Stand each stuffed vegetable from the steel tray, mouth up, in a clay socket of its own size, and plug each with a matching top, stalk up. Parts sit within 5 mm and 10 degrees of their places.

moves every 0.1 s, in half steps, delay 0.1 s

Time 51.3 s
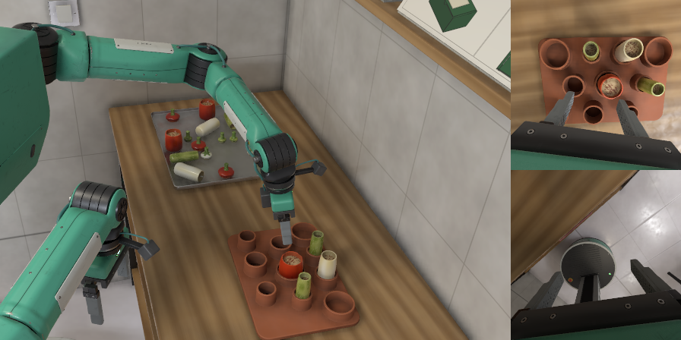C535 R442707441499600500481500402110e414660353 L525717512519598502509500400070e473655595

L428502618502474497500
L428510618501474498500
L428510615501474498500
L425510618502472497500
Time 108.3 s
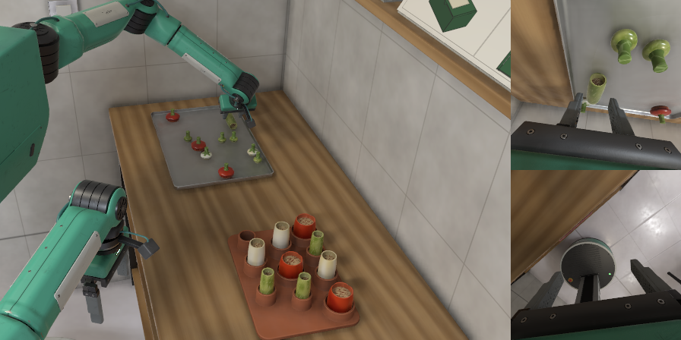C535 R442707442499600500481500402110e414661353 L494742672483578560404500473042e428645645

L498524499e519506489
L497506498e508506495
L497498498e504502498
hold
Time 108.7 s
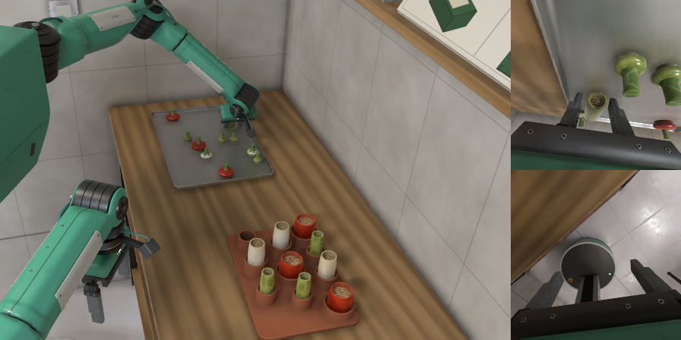C535 R442707442499600500481500402110e414661353 L495747672483578560404500473042e430646644

hold
L499498497500500500482
hold
L497496498
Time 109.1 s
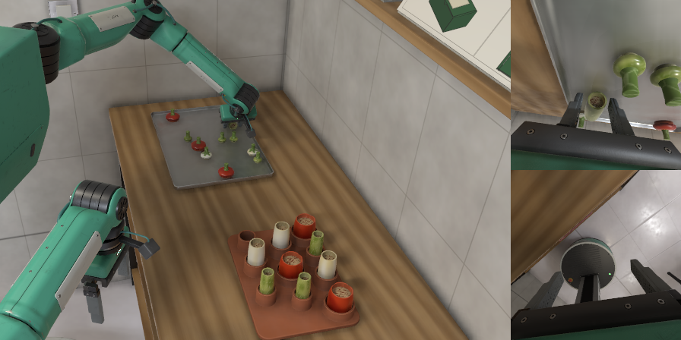C535 R442707442499600500481500402110e414661353 L495747672483578560404500473031e430646643

hold
hold
hold
L498496499500500500494
L498492499
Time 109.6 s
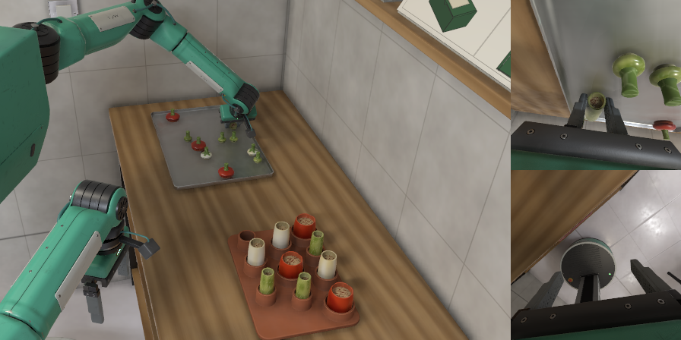C535 R442707442499600500481500402110e414661353 L495747672483578560404500473028e430646644

L498472499
L498444496
L498414482497498498500
L499398461489498498500
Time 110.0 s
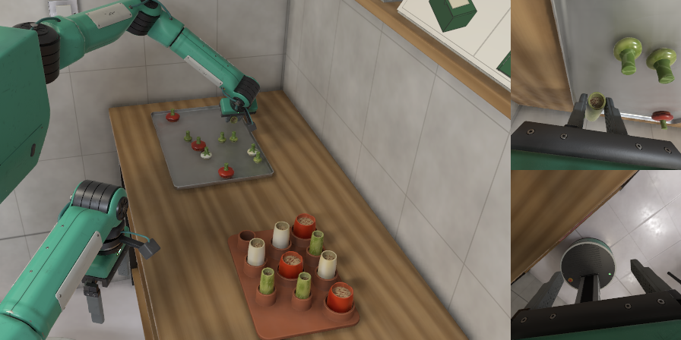C535 R442707442499600500481500402110e414661353 L495736670484579559404500473028e425643647

L504410424478498493500
L507440390468496491500
L510468368463494490500
L511490359460494488500
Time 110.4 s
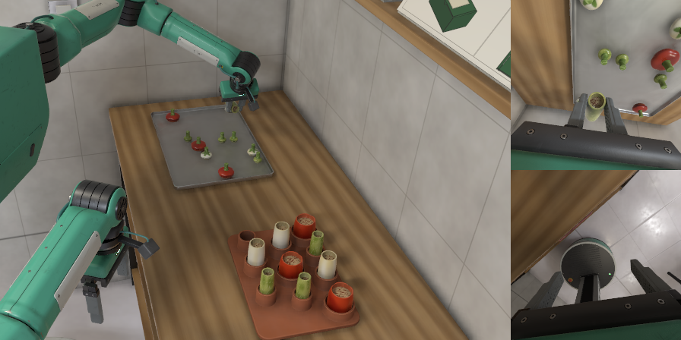C535 R442707442499600500481500402110e414661353 L496723649488590541404501471028e418640649

L511498352458496487500
L508500355458496487500
L509498353457494486500e517494496
L511496355457494486500
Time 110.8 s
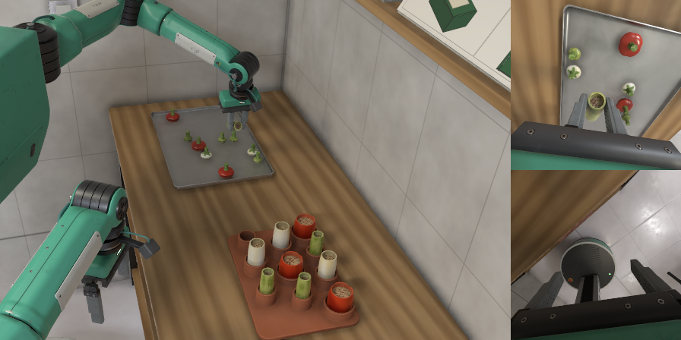C535 R442707442499600500481500402110e414661353 L499723618497599511406501467028e419639649

L512496353457494486500
L511496352458494484500
L511494352458494484500
L510492356458496484500
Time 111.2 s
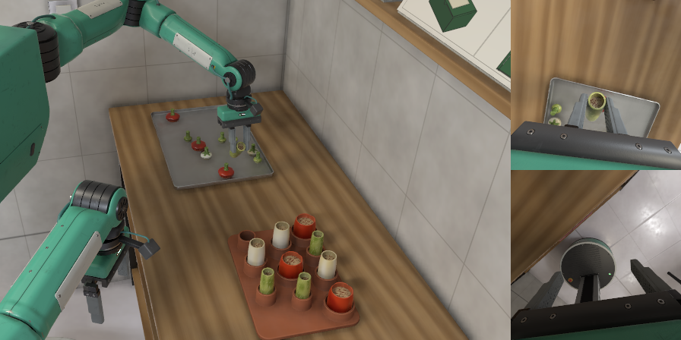C535 R442707442499600500481500402110e414661353 L502722587508598481407500463028e423640647

L511492352459496483500e533506486
L511492355459494483500e538506482
L512490353459494483500e544514476
L512490357459494483500e545518475
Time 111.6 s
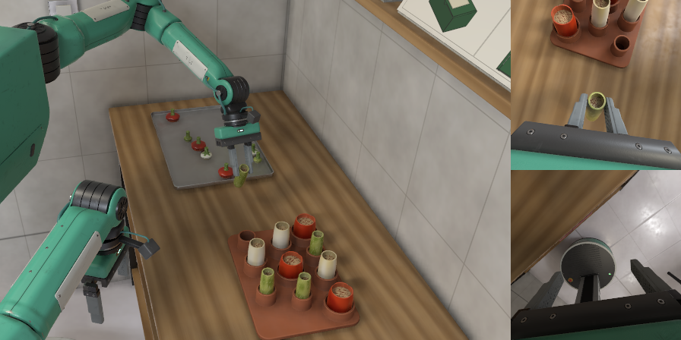C535 R442707442499600500481500402110e414661353 L505720556521586454408500460028e431642644

L511490359459496483500e552524467
L509488365462496482500e555524464
L507490387468496486500
L503492418476496489500
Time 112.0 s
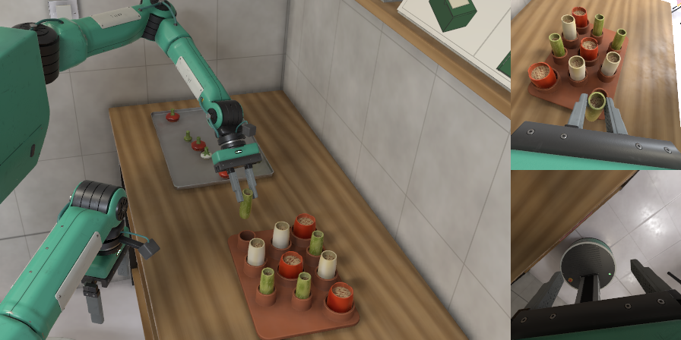C535 R442707441499600500481500402110e414661353 L507718528531568433409500458028e441647637

L500496457485498493500
hold
hold
hold
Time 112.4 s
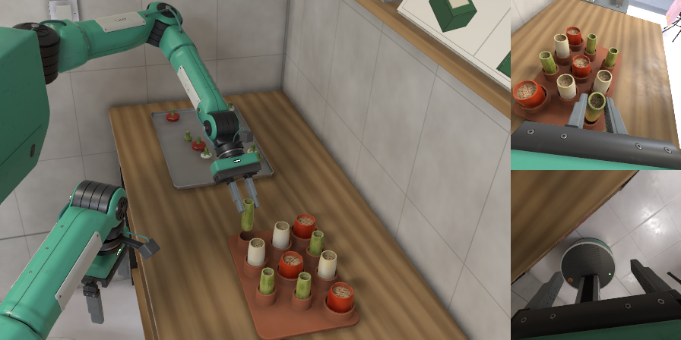C535 R442707442499600500481500402110e414661353 L508718523534562430410500457028e443648635

hold
hold
L499514497
L499528497
L499532497
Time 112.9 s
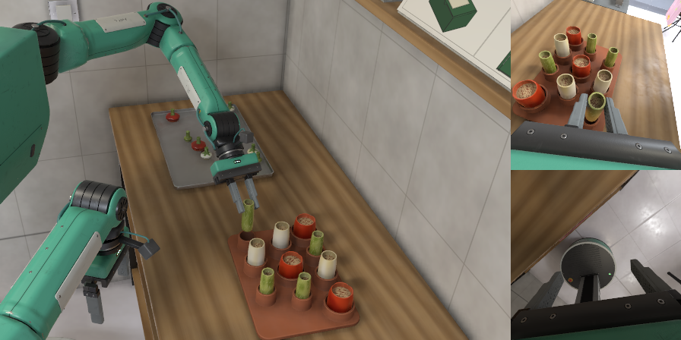C535 R442707441499600500481500402110e414661353 L508720523534563430410500457028e444650634

L498530499
L497526501
L496526499
L497526498
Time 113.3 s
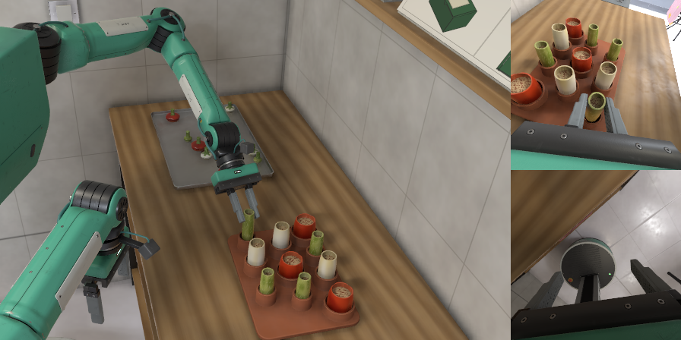C535 R442707441499600500481500402110e414661353 L508727523534562430410500457028e445653633

L498524499
L498514499
L497504498500500500517e505500496
Le505498496
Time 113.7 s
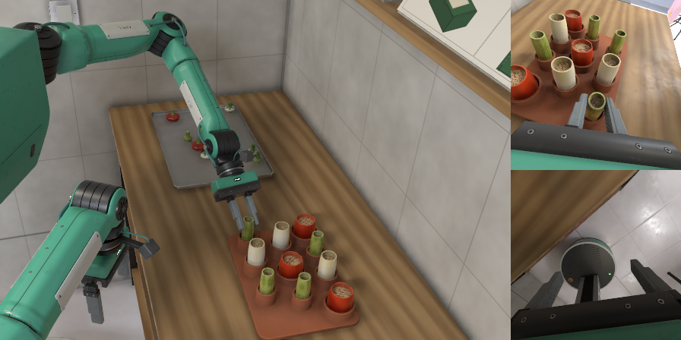C535 R442707441499600500481500402110e414661353 L508731523534562429410500457028e446654632

hold
hold
hold
hold
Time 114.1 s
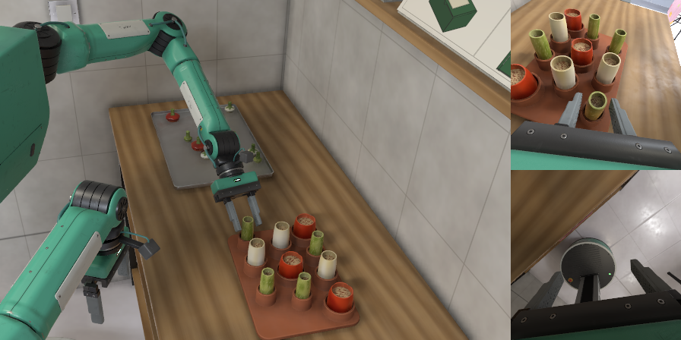C535 R442707441499600500481500402110e414661353 L508732523533562429410500457045e446654632

hold
hold
L496496499
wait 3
L493480510500496500500
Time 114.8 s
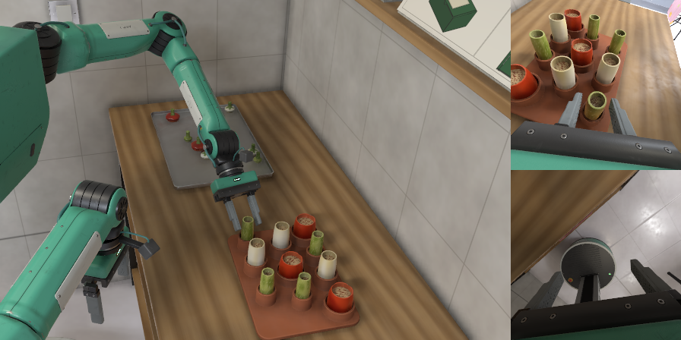C535 R442707441499600500481500402110e414661353 L508731523534562429410500457045e446654632

L488464526503488502500
L477474554507476504500
L468492582508464505497
L463502605510456507500
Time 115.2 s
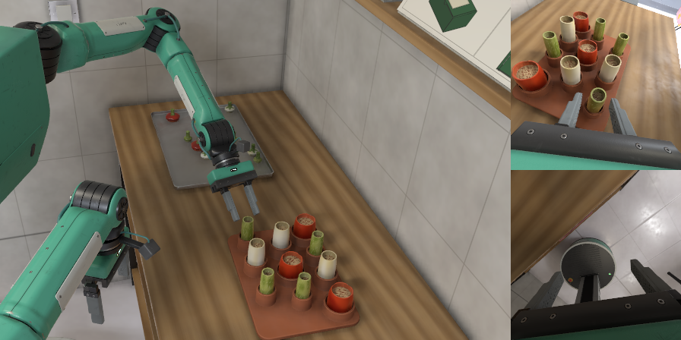C535 R442707441499600500481500402110e414661353 L505727532541565437416499445045e434653640

L460504617509450508500
L455504624511444509500
L453502624510444511500
L453504627508444513500
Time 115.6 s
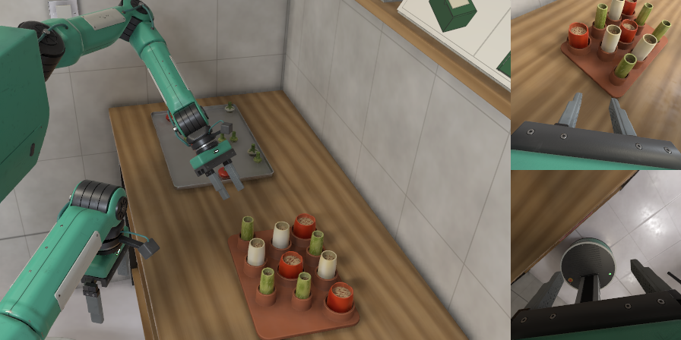C535 R442707442499600500481500402110e414661353 L496728558557572461443500418045e415647650

L450504628507446514496
L449504627505446515500
L449504627503444514500e441452514
L448504624503444514500e440458511
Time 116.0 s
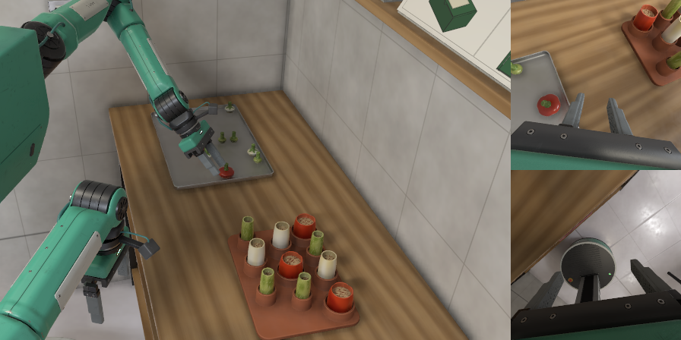C535 R442707442499600500481500402110e414661353 L486729586560580489482499402038e401635654

L446502623502446516497
L445502624499446516500
L444504623497446515500
L443502625496444514500
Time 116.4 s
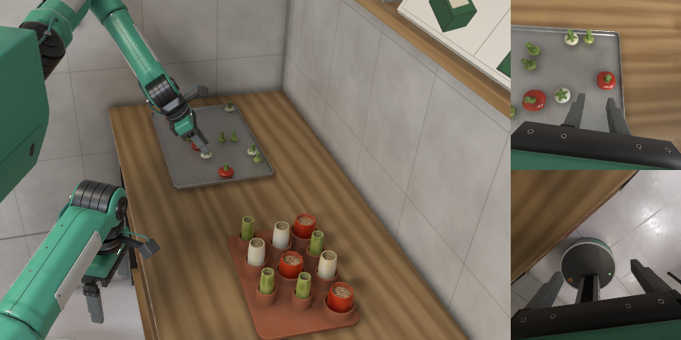C535 R442707442499600500481500402110e414661353 L474730614550586511523499403035e388625655

L444502623496444514497
L443502620494444513500
L443502620492444512500
L444500619492446512500
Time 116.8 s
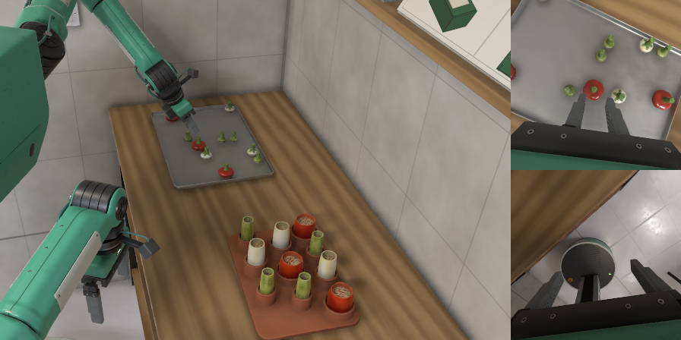C535 R442707442499600500481500402110e414661353 L462731641533591525561499421032e379617653

L444500616491446511497
L445500614490446508500e482486495
L446500613488448507500e485494497
L452498595490456505500
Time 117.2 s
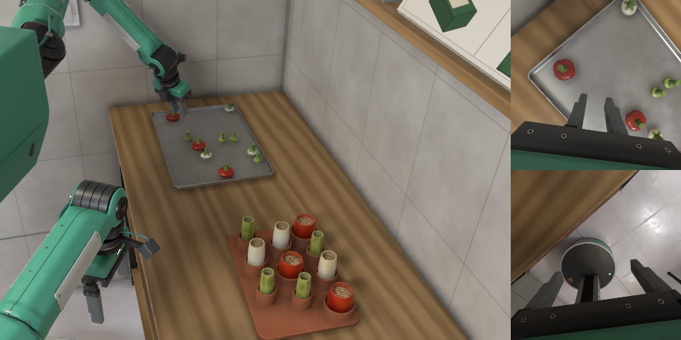C535 R442707442499600500481500402110e414661353 L450732667515595527588499452029e375613652

L463498571493466503500
L477498542496478502500
hold
hold
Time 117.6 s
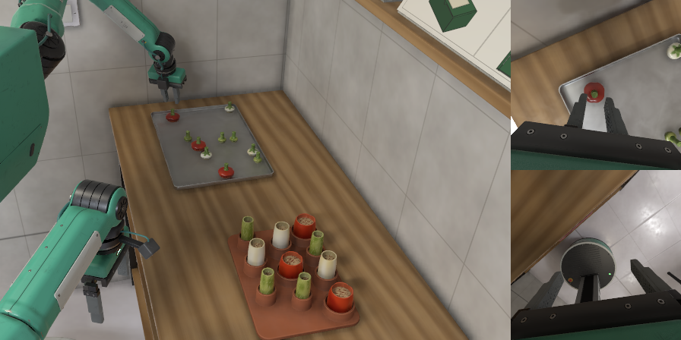C535 R442707442499600500481500402110e414661353 L444732681507597524596500473029e375613652

hold
L498502499
L500526500
L500548500
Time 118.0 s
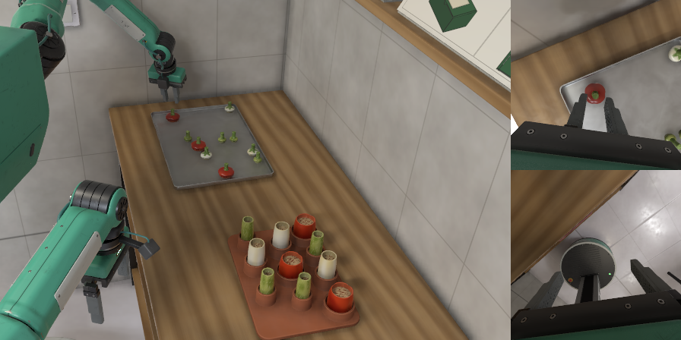C535 R442707442499600500481500402110e414661353 L444733681507597525596500473029e376614653

L501552498
L498542499
L497522498
L497506498
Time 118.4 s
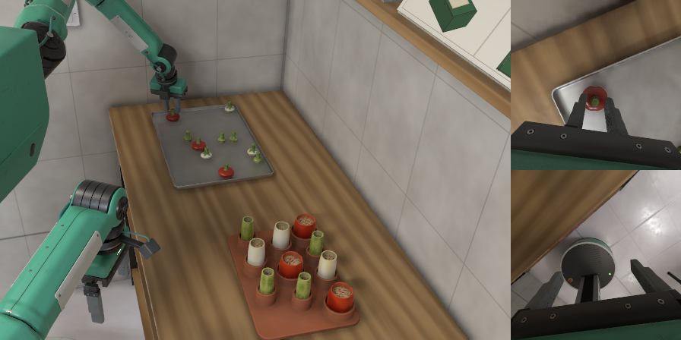C535 R442707442499600500481500402110e414661353 L444744681507597525596500473029e382619654

hold
hold
L498496499500500500479
hold
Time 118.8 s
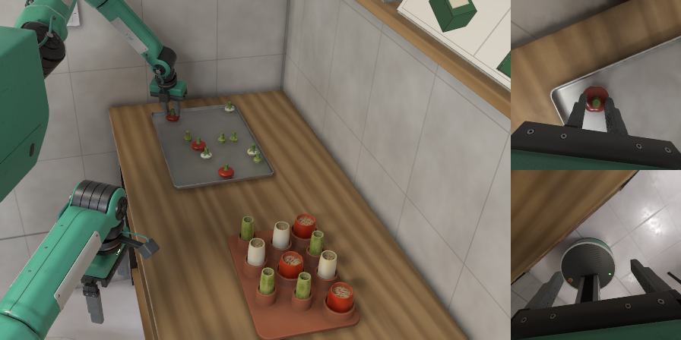C535 R442707442499600500481500402110e414661353 L444744681507597525596500473029e382619654

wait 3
L498498499
hold
hold
L499472497
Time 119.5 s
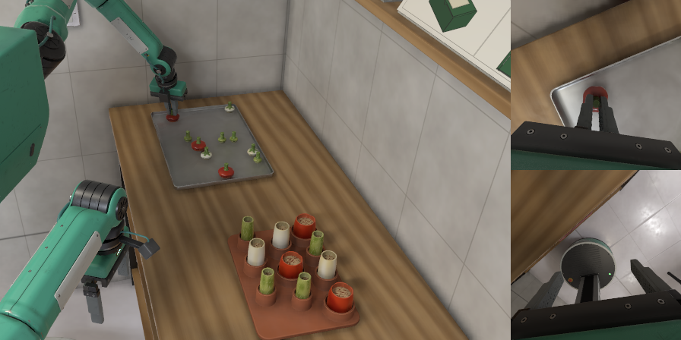C535 R442707442499600500481500402110e414661353 L444744681507597525596500473011e382619654

L500446493
L514428468e468478494
L532426440500498500500e474484495
L548450415500496500500e502502501
